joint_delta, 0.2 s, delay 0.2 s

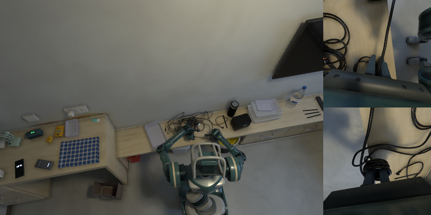R joints 26 28 -33 113 24 -115 -64, 436 -223 50, 19 -20 -96, 97 20 15, 14. L joints 54 15 -67 80 69 -81 -50, 459 -17 19, -9 -33 -94, -96 27 0, 11. Torso joints 81. Base. Camera -318 227 1998, 51 2 -86, -8 -99 -7

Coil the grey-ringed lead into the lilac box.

R576588386504819480641486 L510488494469521490425501 B500500500
